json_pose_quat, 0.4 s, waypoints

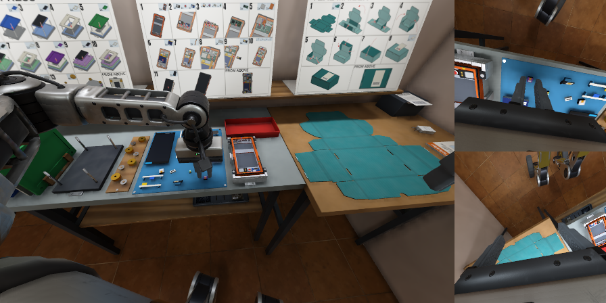R 295 -260 246, 0 0 -100, 0 100 0, 110. L 378 160 31, 0 0 -100, -31 95 0, 19. Base. Head 15 45. Camera 119 21 407, 68 18 -71, 26 -97 0
{"right": {"position": [0.295, -0.260, 0.246], "rotation": [0.000, 0.000, 1.000, 0.000], "gripper": 0.110}, "left": {"position": [0.378, 0.160, 0.031], "rotation": [0.000, -0.156, 0.988, -0.002], "gripper": 0.019}, "base": [0.000, 0.000, 0.000], "head": [0.261, 0.786]}

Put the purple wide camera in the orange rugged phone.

{"left": {"position": [0.378, 0.160, 0.015], "rotation": [0.000, -0.160, 0.987, -0.002]}}
